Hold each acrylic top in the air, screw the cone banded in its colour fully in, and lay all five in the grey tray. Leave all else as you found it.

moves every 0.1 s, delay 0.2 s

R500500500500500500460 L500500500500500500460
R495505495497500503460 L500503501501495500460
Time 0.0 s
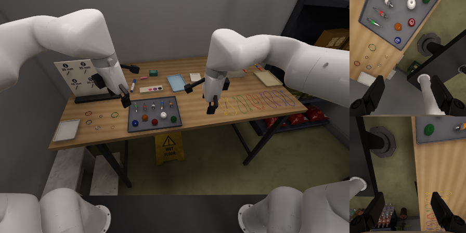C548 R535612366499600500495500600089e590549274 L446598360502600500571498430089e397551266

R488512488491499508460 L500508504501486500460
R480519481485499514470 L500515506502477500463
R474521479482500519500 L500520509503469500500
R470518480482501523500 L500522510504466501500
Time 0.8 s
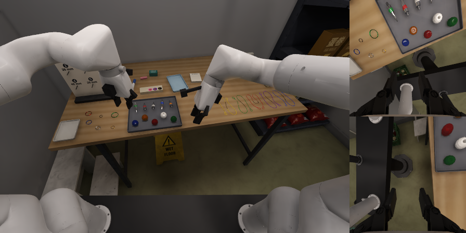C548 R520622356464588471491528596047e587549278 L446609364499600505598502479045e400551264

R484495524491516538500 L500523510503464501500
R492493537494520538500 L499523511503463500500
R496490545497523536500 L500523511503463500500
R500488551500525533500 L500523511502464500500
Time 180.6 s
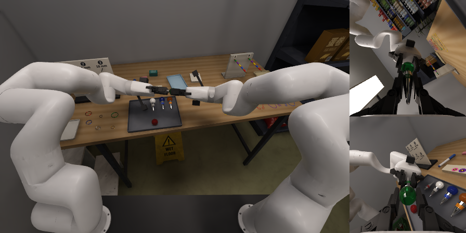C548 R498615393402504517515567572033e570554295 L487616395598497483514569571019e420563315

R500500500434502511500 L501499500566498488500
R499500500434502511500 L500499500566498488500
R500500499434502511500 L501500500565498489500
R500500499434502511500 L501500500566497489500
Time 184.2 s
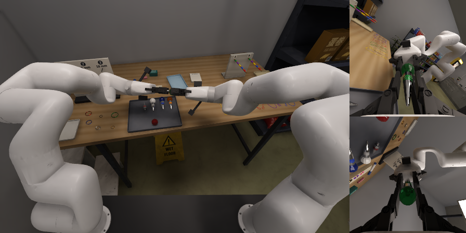C548 R498615393401504517485436425033e571553296 L487615395598496483486428432030e419563315

R500500500566497489500 L500501500434502512500
R500500500566497489500e496501500 L500500499434503512500
R500500500566498489500e496500499 L500500500435503511500
R500500500565498489500 L500500500435502511500
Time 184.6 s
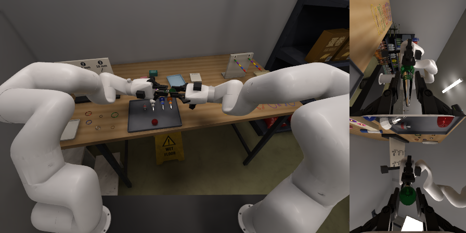C548 R498615393401504517484520403033e571553295 L487615395598497483499401513030e420563315

R500500500565498489500 L500499500435502511500
R501500500566497489500 L500499500434502511500
R500500499566497489500 L500500500434503511500
R500500500566497489500 L500500500434503512500
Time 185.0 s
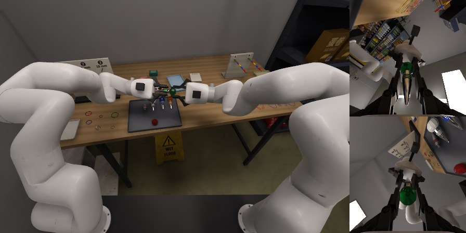C548 R498615393402504517493583444033e570553295 L487615395598496483511438578030e420563315

R500500500566498489500 L500500500434503512500
R500500500566498489500 L500500500434502512500
R500500500566498489500 L500500500434502511500
R500500500566497489500 L500500500434502511500
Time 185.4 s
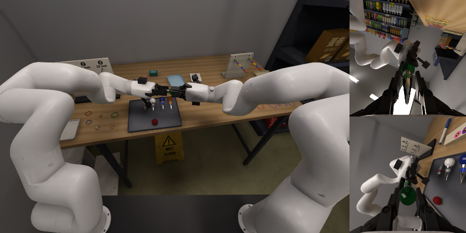C548 R498615393402504517510592539033e570553295 L487615395598497483518533593030e419564315

R500500500566497489500 L499501500434502511500
R500500500566497489500 L500501500434503511500e504500500
R500500500566498489500 L500500500434503512500
R500500501566498489500e496500499 L501500500434503511500
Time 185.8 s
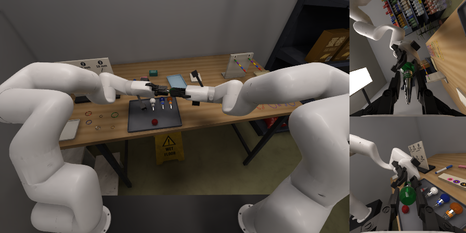C548 R498615393401504517517538591033e570553295 L487615395598496483511590543030e419563315

R500500500552498491500 L500499500448502509500
R500500500530499495500 L500500500470501505500
hold
hold
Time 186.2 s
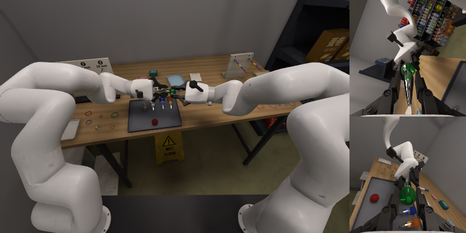C548 R498615393402504517513455588033e570554295 L487615395598496483497592461030e420564315

hold
L500500500501500500470
hold
hold
hold
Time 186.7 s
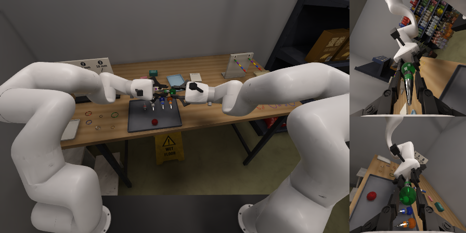C548 R498615393402504517513447584033e569554295 L487615395598496483495588453029e420564315

hold
hold
R500501500487500502500 L500499500513499498500
R500500500465501506500 L500499500535498494500
